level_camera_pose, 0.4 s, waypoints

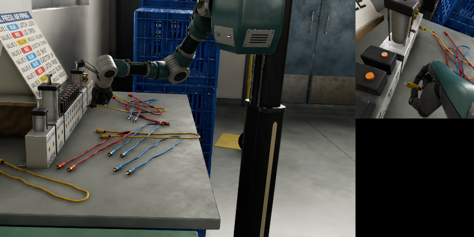R -328 450 1622, -33 94 -8, 6 11 99, 0, tips 17 36 106, 19 57 108, 7 45 63, -10 43 56, -22 42 51. Base. Camera 492, 1 28 96, 100 -5 0
R418613655467594492506511599000t500500500i500500500m500500500r500500500l500500500 B500500500

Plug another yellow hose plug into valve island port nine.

R419613656466594493506510599000t502512493i503486492m500500499r500501498l500501499 B500500501
